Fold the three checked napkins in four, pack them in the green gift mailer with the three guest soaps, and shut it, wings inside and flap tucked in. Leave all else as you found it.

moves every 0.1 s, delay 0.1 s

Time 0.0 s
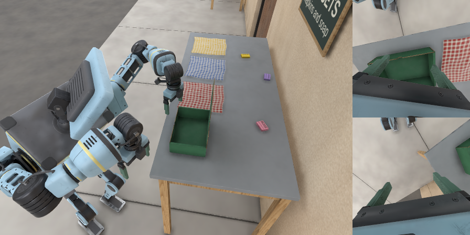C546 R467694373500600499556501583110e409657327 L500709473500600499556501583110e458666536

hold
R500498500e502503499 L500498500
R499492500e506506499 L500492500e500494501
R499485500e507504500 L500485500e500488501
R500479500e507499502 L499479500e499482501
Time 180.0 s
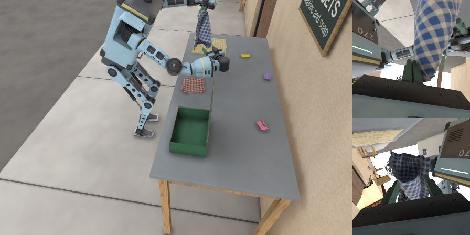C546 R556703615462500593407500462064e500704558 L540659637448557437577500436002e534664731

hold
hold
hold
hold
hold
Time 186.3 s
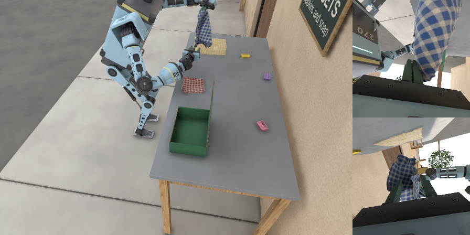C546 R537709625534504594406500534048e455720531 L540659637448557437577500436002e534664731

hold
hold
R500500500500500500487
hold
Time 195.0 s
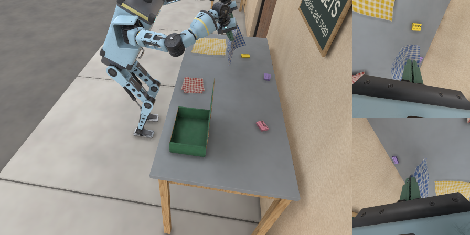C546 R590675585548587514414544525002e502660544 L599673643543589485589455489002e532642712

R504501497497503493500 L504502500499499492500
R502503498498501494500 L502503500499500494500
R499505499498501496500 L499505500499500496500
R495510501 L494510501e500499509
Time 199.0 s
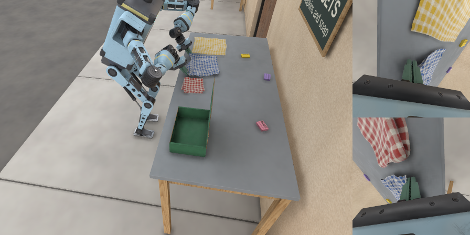C546 R524743595562579498423561520002e469697522 L533742654560579486579439490002e535674726

R498501500500500499500 L498501501
hold
L499500500
L500500500500500499500
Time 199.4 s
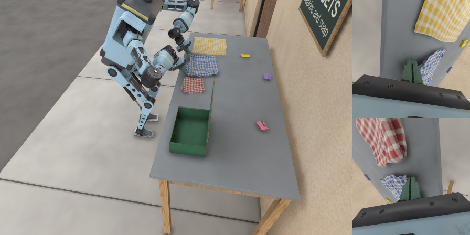C546 R522744596562578498424561520002e468698522 L532742654560579486579439490002e535674726

L500500500
hold
hold
R500500500500500502500 L500499500500500502500
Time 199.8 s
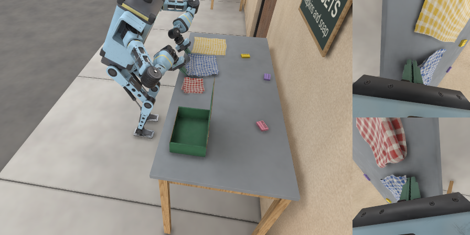C546 R522744596562578498423561520002e468698522 L532742654560579486578438490002e535675726

R499499500500500504500e504493499 L499498500501500504500
R499497500501499507500 L499497501501500508500
R498495501502499511500 L499496501502501511500
R497494501502498514500 L498495501502501513500
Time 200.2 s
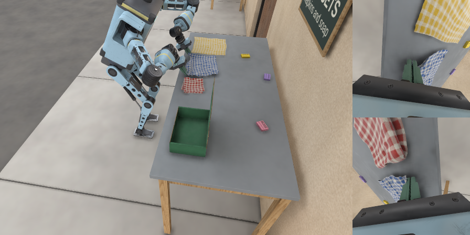C546 R522743596555583499418554520002e470695522 L532741654553584487583446489002e535673727

R497493501503498515500 L497494501502501515500
R496493500503498515500 L497493501502501516500
R495493500503498516500 L497493501502501516500
R495492501503499514500 L495492502502501514500
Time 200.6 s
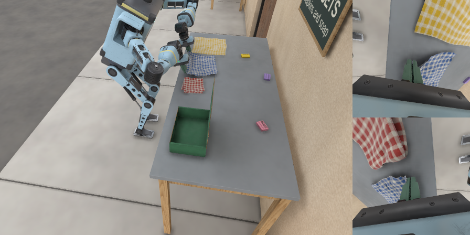C546 R520740596535594504408534519002e473690522 L530738655532594490593467486002e534669732

R494492501502499512500 L494492502502500512500
R491492501502498511500 L492492502502500511500
R489492501502499511500 L490492503502501511500
R488495501502499510500 L489495503502501509500e500495502
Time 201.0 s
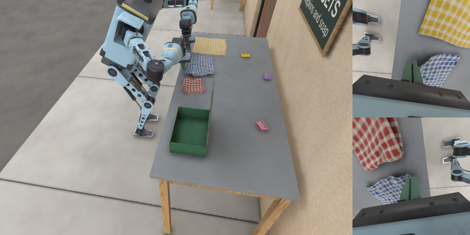C546 R517736596517598508403515518002e475687522 L527735656514599492598485484002e534667735

R489498501501499508500 L490498503501500508500
R491503500501499506500 L491502503501500506500
R492506501501500505500 L492506503501500504500
R492509500500500504500 L492510502501500503500
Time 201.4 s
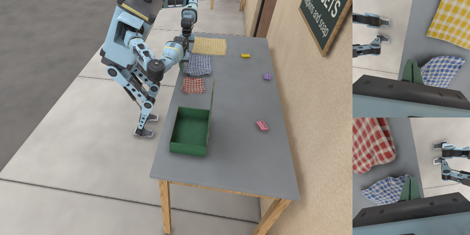C546 R513736597506599510402504517002e475687522 L523735657503600494599496484002e534666736

R493510500500500503500 L493510501501500503500
R495508500 L495508501
R497505500500500501500 L498505501500500501500
hold
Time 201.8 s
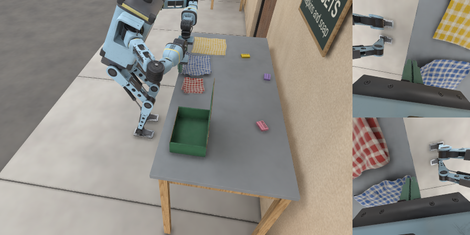C546 R510740597502599510401501517002e475688522 L520738657500600495599500484002e534669735

R500501500 L500501501
hold
hold
R502497500e501495498 L502497500
R504493499500500499500 L504493500
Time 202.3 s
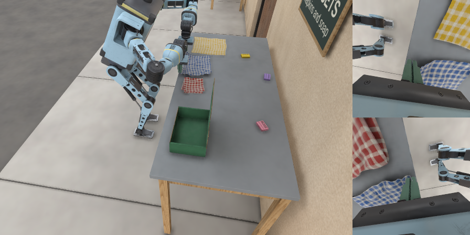C546 R510740597502599510401500517002e474689522 L520739657499600494599500484002e534670735

R507488498 L508488499500500498500
R510482498500500498500 L511483498
R513478498500500497500 L513478497499500498500
R515476498500500497500 L515476497499500497500
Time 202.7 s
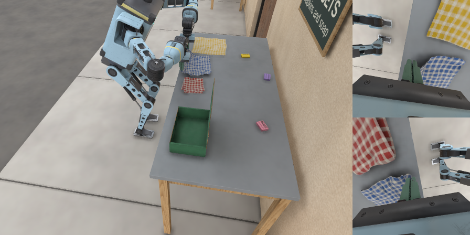C546 R514734596505599510402503517002e476686522 L524732657501600494599498484002e533667736

R516475497500500497500 L516475497500500496500
R516475497500500497500 L517476497500500497500e499482500
R516476497500501497500 L517476497499500497500
R517477498500501497500 L517477497499499497500
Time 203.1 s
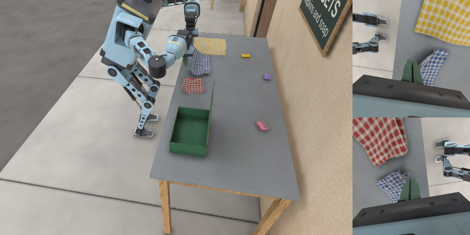C546 R521723595510599510402508517002e478681523 L531721655506600493598493484002e533660736

R517478498500500497500 L517478497499499497500
R517478497500500497500 L517477497499500496500
R517479497500501497500 L517478497499500497500
R518479497500500496500 L518479497499500497500
